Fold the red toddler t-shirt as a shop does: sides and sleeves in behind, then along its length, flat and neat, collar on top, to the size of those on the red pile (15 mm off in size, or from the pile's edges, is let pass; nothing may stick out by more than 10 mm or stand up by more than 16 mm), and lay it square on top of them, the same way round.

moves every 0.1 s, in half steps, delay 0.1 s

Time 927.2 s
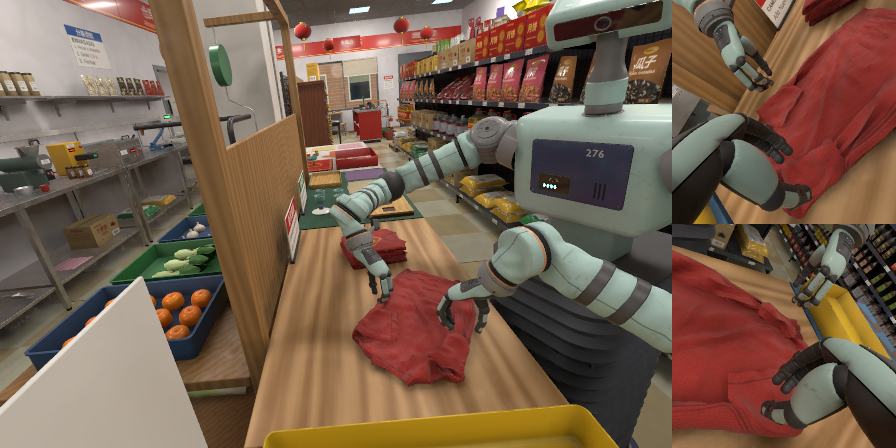C521 R511605400497600504549505413019t513524604i518555605m503555605e534564481 L548604366504600497588495453035t513485605i518437605m503436605e624579314

R482508453 L484512445
R486506464 L487510458500498500500
R491504475 L492506472
R496502489 L497502485
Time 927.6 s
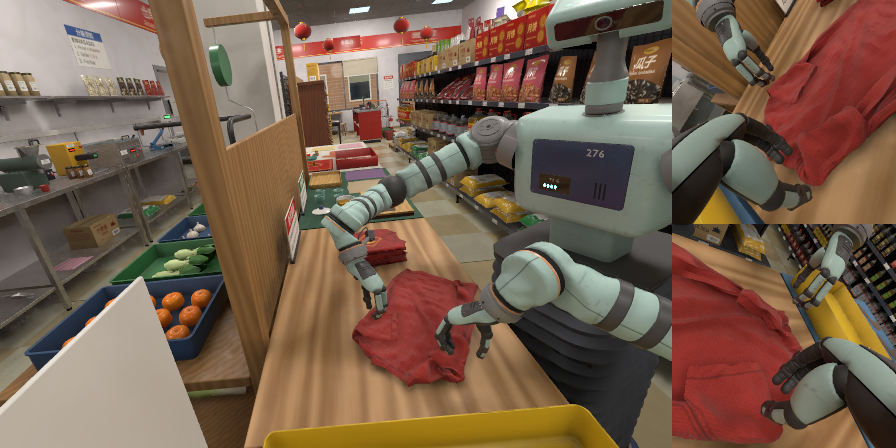C521 R508607392497600504549505413019t513524604i518555605m503555605e533564471 L545607357504600497589496454035t513485605i518437605m503436605e626579312

hold
R502496500
hold
R502496500
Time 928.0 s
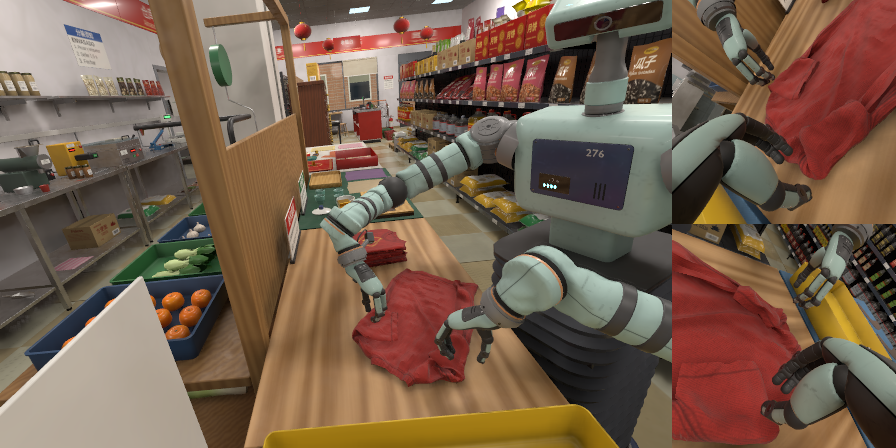C521 R508607391496600504549505413019t513524604i518555605m503555605e533564470 L545607356504600497589496454035t513485605i518437605m503436605e627579312

hold
L502496502
L501496504
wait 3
R504500501500498500500 L501496506497502497500t500505500i500495500m500495500
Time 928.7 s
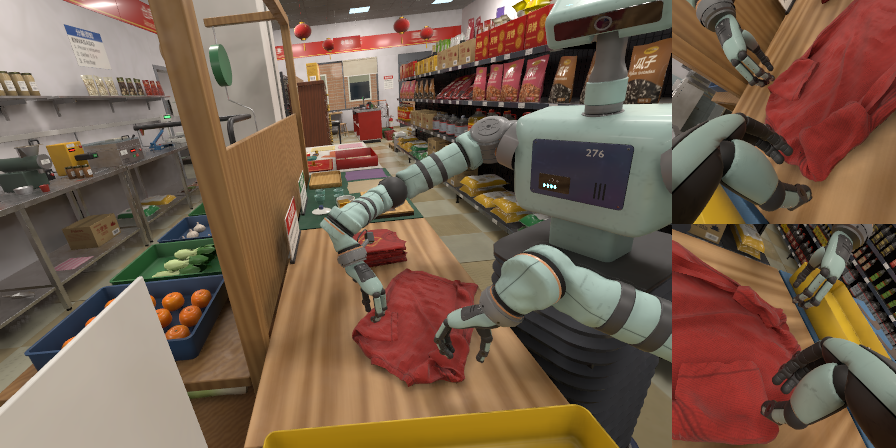C521 R508607391496600504549505413019t513524604i518555605m503555605e533564470 L545607357504600497589496454035t513485605i518437605m503436605e626579312

R506504501498496500500 L501496513495504495500t500511500i500489500m500489500
R510508502497492497500 L499498520494506492500t500511500i500489500m500489500
R512510503497490497500 L500500527492508490500
R512514503497490497500 L500500529491510488500
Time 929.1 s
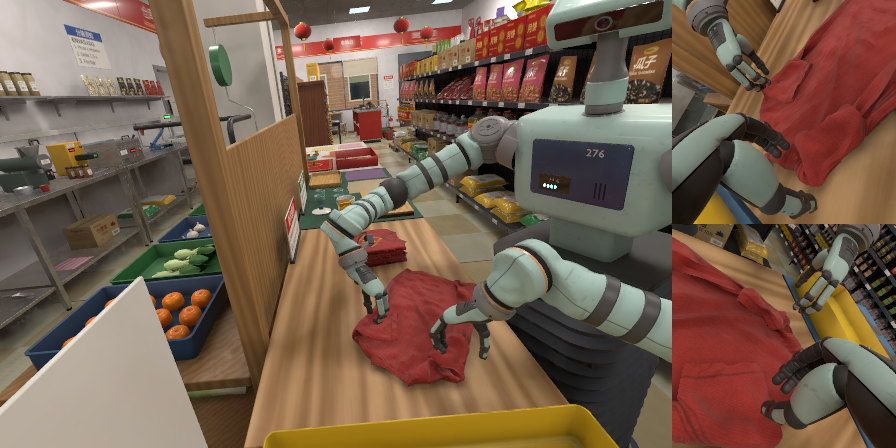C521 R509609391498600502553503415019t513524604i518555605m503555605e534566470 L545607360509599492586488451057t512495605i518426605m503425605e621577314

R512516501497492497500 L500500529491510488500
R510514500498494498500 L499500531490506490500
R508512502 L499502531490502491500
R508512502 L497508532492502492500
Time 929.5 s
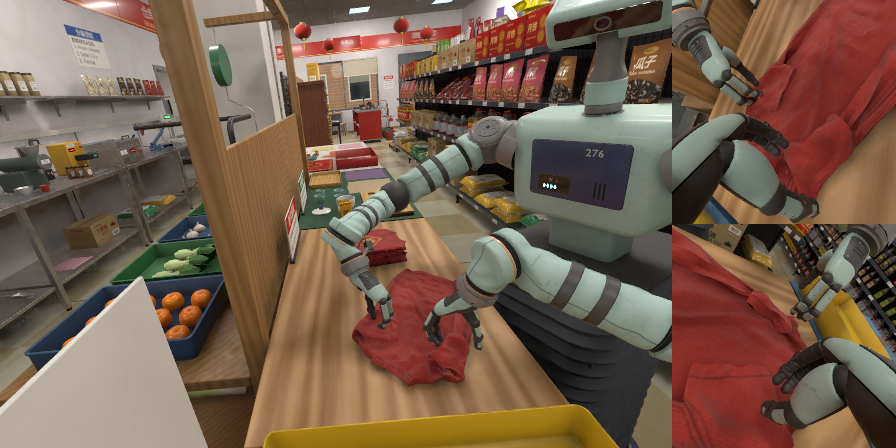C521 R511614391499600500557500418019t513524604i518555605m503555605e535568469 L544608367518597483582476448059t513496605i518425605m503425605e613574318

R506512501 L493514531492502492500
R506514501 L490518524494500492500
R504514501 L492522519495500495500
R502514500 L497522512
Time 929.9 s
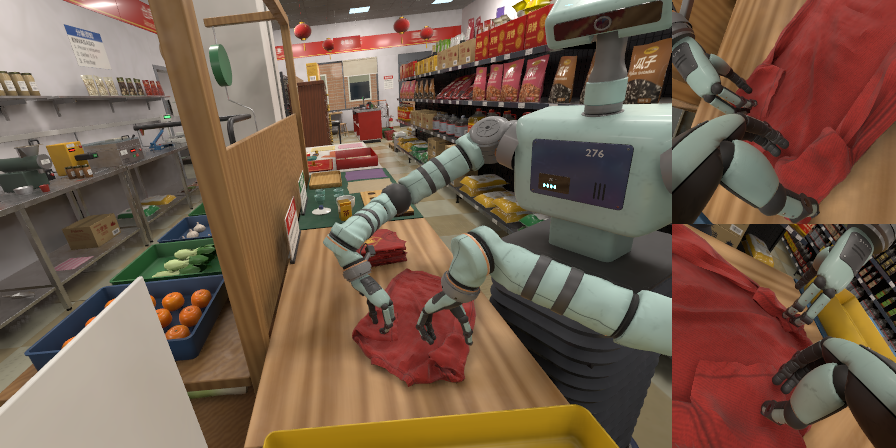C521 R511617391500600500557500418019t513524604i518555605m503555605e536570469 L542613372523595478580469449059t513496605i518425605m503425605e608573323

R502512500 L501522504
R504508499 L504518499
R504506499 L504510499
L504504499
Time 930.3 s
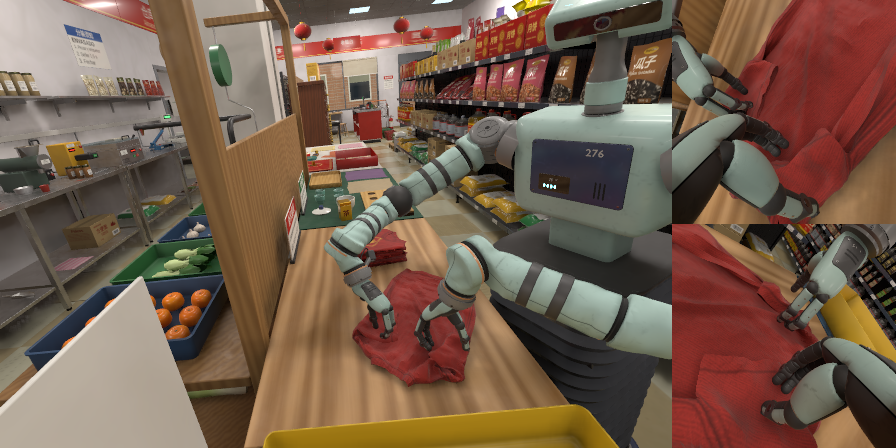C521 R512620391499600500557500418019t513524604i518555605m503555605e537571469 L542617372522595479580470449059t513496605i518425605m503425605e608576324

hold
R502498500t500499500
hold
Rm500501500
Ri500501500
R502502500 L500498500
R502502500498500498500m500501501 L502500498
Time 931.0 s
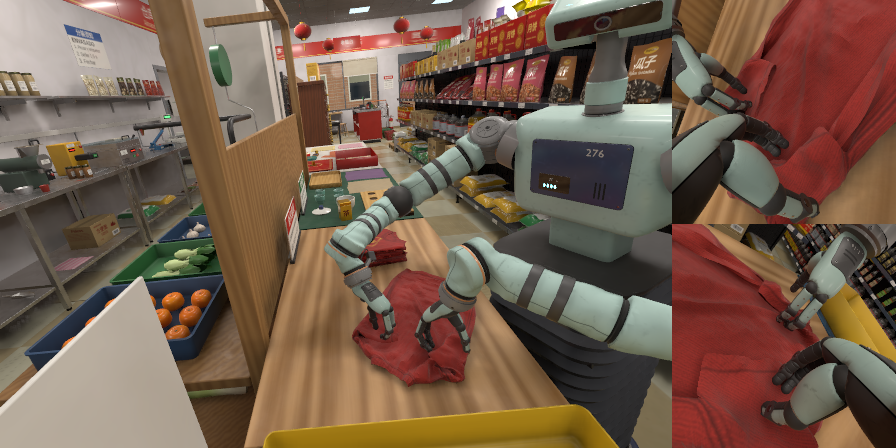C521 R511620391499600500557500418019t513523604i518555605m503555605e537571468 L542617372522595478580470449059t513496605i518425605m503425605e609576325

R502502500 L507500495
L510498494
L512498494
L512498492
